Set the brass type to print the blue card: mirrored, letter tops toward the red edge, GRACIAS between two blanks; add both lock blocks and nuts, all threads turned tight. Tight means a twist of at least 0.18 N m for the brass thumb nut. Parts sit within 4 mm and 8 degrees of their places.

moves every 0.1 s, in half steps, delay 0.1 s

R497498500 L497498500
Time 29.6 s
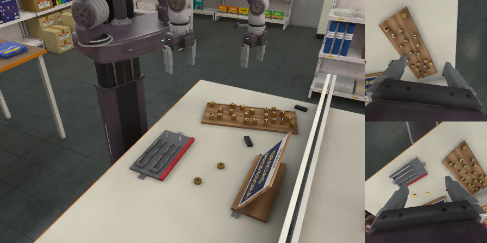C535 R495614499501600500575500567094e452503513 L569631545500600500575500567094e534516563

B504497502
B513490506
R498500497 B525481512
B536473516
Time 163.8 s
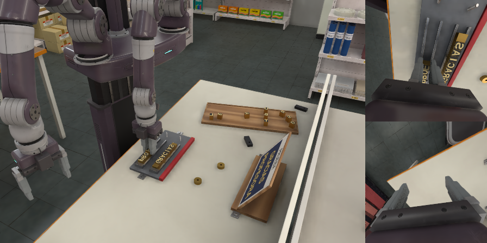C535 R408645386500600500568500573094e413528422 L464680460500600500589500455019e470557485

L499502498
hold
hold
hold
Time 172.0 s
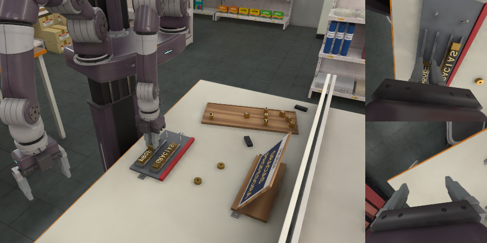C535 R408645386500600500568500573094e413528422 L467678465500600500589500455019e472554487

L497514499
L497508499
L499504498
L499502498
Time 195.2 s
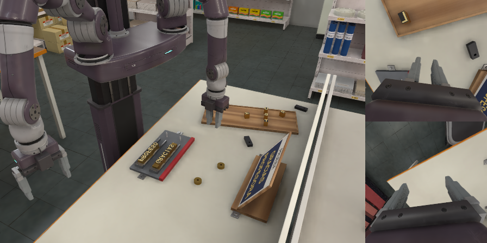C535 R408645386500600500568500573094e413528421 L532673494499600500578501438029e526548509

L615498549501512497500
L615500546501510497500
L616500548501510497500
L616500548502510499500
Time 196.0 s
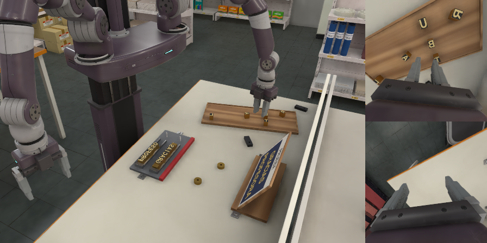C535 R408645386500600500568500573094e413528421 L582672514499600500567500426029e552556530

L597506539501508497500
L573510530500506500500
L542512519500504500500
L519510507501502497500
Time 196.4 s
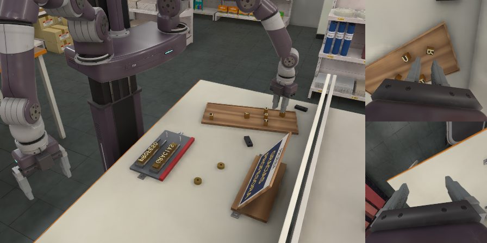C535 R408645386500600500568500573094e413528421 L601674521499600500563501422029e558565535

hold
hold
hold
hold
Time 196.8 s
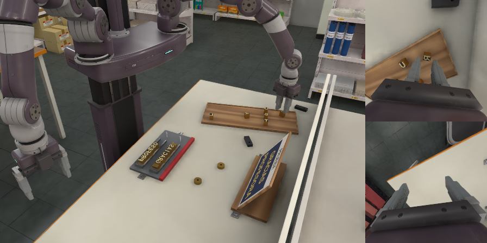C535 R408645386500600500568500573094e413528421 L602675521500600500563500422029e558566535

L501506502
L502512503
L501518502
L499518503
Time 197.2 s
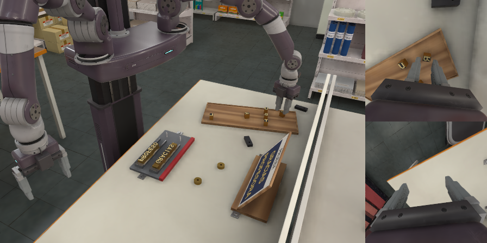C535 R408645386500600500568500573094e413528421 L602677521500600500563500422029e558569535

L498516501
L498510501
L498506501
L499502503500500500471
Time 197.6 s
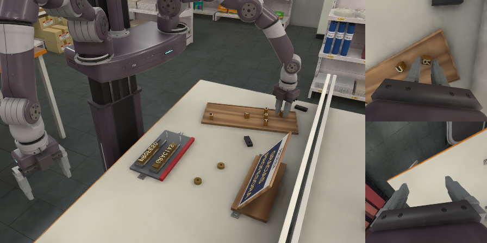C535 R408645386500600500568500573094e413528421 L602681521500600500563500422029e558571535

hold
hold
hold
L498496501
L498486501
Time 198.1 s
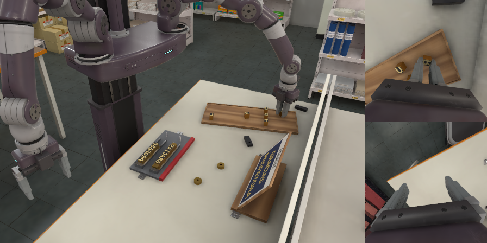C535 R408645386500600500568500573094e413528421 L602681521500600500563500422019e558571535

L501474502
L499460503
L496454500500496500500
L480462494500486500500
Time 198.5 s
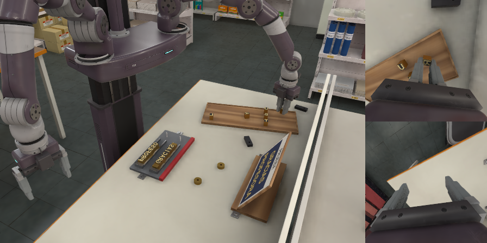C535 R408645386500600500568500573094e413528421 L602675521500600500563500422019e558564535

L459476487500470500500
L430488477500446500500
L405494467500426500500
L390496462499416503500
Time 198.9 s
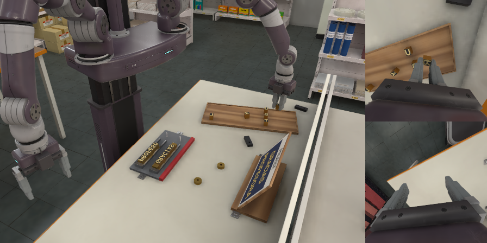C535 R408645386500600500568500573094e413528421 L591671517501600500584499445019e552555531

L382498460499410503500
L382500460500408500500
L382500460500408500500
L380498458499406503500
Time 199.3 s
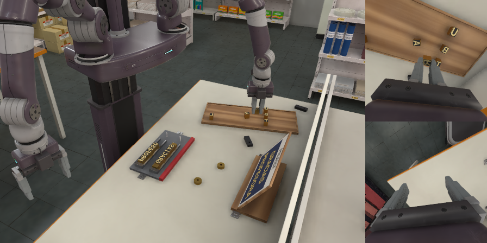C535 R408645386500600500568500573094e413528421 L566670508501600500599499510019e541548521

L382498460499406503500
L383500462498408501500
L382500460498408501500
L382498460498406501500
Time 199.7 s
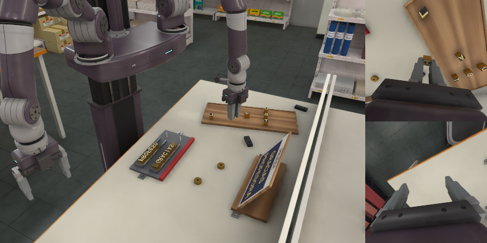C535 R408645386500600500568500573094e413528421 L540670499501600500569499572019e527545510

Re500498500 L383498459500408500500e413498457
L384500461501408502500e405500467
L383498459500406500500e406502466
L382500460500408500500e405500464
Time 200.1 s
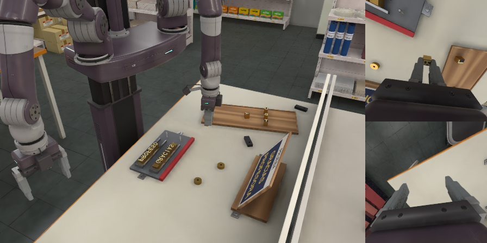C535 R408645386500600500568500573094e413528421 L511670489501600501497499600019e507544501

L383498459498408501500e403502473
L383500459498408501500e404504474
L385500458498408501500e406506480
L394504462498416501500e416512486
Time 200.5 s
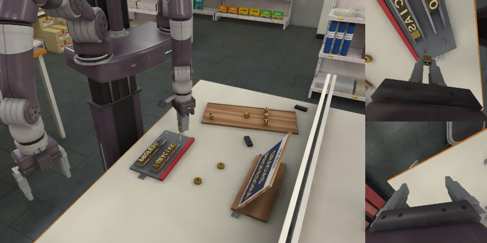C535 R408645386500600500568500573094e413528421 L489670481500600500441500581019e487545496

L409508471500430500500e432518488
Re499502498 L441510480498454501500e456518494
L469512488498476501500
L489508497
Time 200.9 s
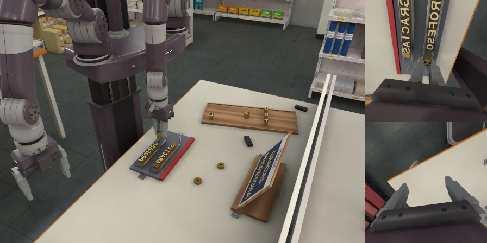C535 R407645386500600500568500573094e413527421 L473672476500600500412500548019e476548494

L497502499
hold
hold
L501506502
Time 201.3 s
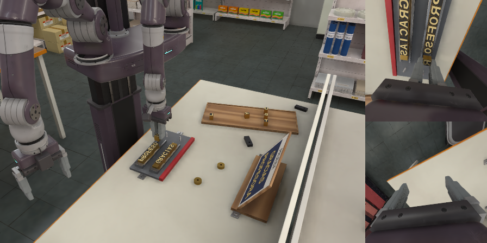C535 R408645386500600500568500573094e413528421 L472673475500600500411500546019e476549494

L502516503
L501520502
L500520500
L499518498
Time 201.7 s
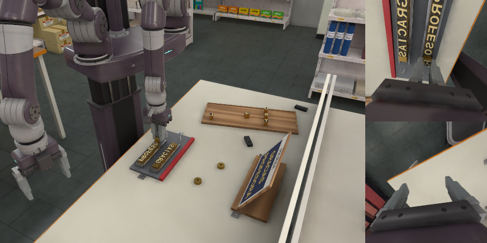C535 R408645386500600500568500573094e413528421 L472677475500600500411500546019e476553493

L497514499
L497508499
L499506498
L499502498
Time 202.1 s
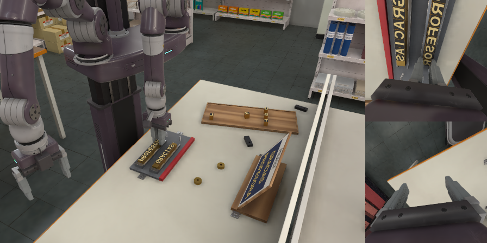C535 R408645386500600500568500573094e413528421 L472680474500600500411500546019e476556492

hold
hold
L499498503
hold
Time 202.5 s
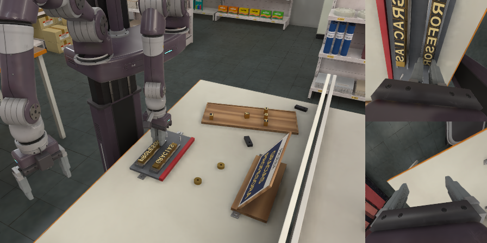C535 R408645386500600500568500573094e413528421 L472680474500600500411500546019e476556492

hold
hold
L500498500500500500510
hold
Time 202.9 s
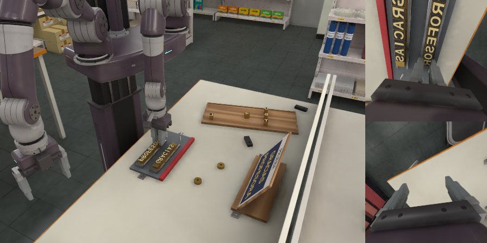C535 R408645386500600500568500573094e413528421 L472680474500600500411500546021e476556492

L499498498
hold
hold
L499498503
L499496503
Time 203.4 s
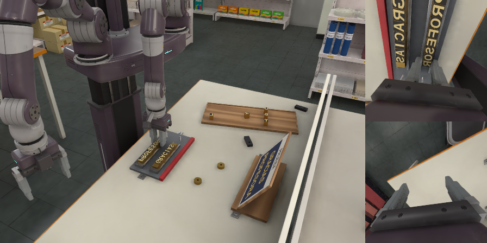C535 R408645386500600500568500573094e413528421 L472680474500600500411500546029e475556492

L499488503
L500478504
L505468504500498500500
L512464509
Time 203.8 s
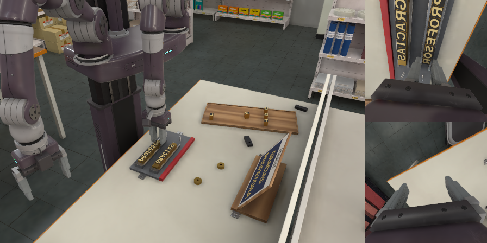C535 R408645386500600500568500573094e413528421 L472676474500600500411500546029e476552493

L534474521500494500500
L560488536500488500500
L579496545500486500500
L590498550500484500500
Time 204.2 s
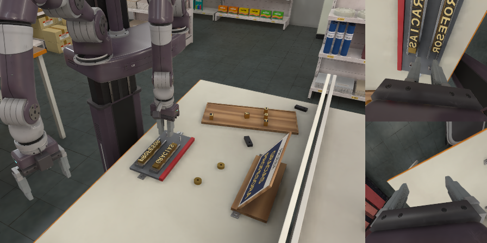C535 R408645386500600500568500573094e413528421 L484673480500600500408500539029e485547495

Re501502497 L593498551500484500500e575498534
Re499500498 L594500553500484500500e575502553
Re501502497 L593500551500484500500e571504555
L593500551500484500500e573502547
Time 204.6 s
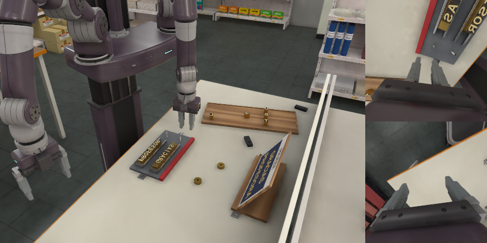C535 R408645386500600500568500573094e413527421 L504673491500600500404500528029e502547504

L593498551500484500500
L594500553502484499500
L595500552501484497500
L594500553500484500500
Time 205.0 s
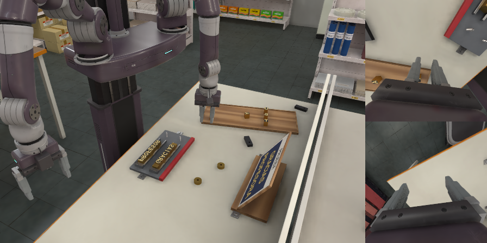C535 R408645386500600500568500573094e413528421 L525673501500600500401500516029e518547512

L593498551500484500500
L595498552499484498500
L594500553501484497500
Re502500499 L595500552502484499500e549512550
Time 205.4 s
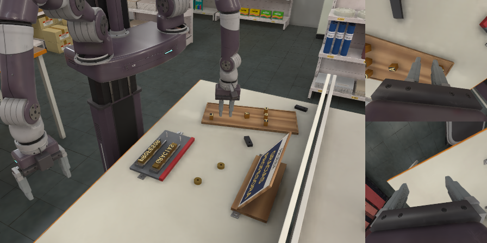C535 R408645386500600500568500573094e413528421 L545673512499600499400499504029e532548523

L593504551502484499500e549516545
L586508548501486497500
L564512536501490497500
L537512522502494499500
